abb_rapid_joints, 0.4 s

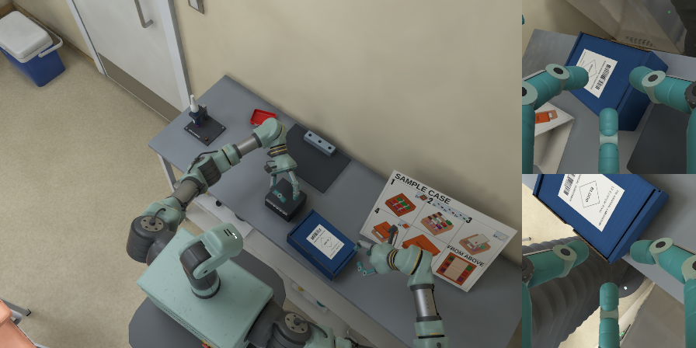R joints 51 68 -50 112 -106 88 -70, 434 -273 205, 8 52 -85, -13 -84 -53, 40, tips 0 -28 147, 25 14 146, -24 14 146. L joints 57 16 -45 58 155 -131 32, 488 32 185, -54 -70 -47, -68 69 -25, 40, tips 0 28 146, 24 -14 147, -24 -14 147. Torso joints 490. Base. Camera -120 -249 1533, 40 27 -87, 57 -82 1
T_ROB_R: MoveAbsJ [50.6,67.6,-50.2,112.3,-106.2,88.0,-70.0], vmax, fine, tool0;
T_ROB_R: g_MoveTo 40.3;
T_ROB_R: Set_thumb [0.0,-27.9,146.6];
T_ROB_R: Set_index [24.6,14.4,146.4];
T_ROB_R: Set_middle [-24.2,14.3,146.3];
T_ROB_L: MoveAbsJ [56.6,16.1,-44.9,57.6,155.1,-131.2,32.0], vmax, fine, tool0;
T_ROB_L: g_MoveTo 39.7;
T_ROB_L: Set_thumb [0.0,27.9,146.3];
T_ROB_L: Set_index [24.1,-14.0,146.6];
T_ROB_L: Set_middle [-24.0,-14.2,146.9];
Set_torso [489.7];
Set_base [0.0,0.0,0.0];

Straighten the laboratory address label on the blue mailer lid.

Stop;
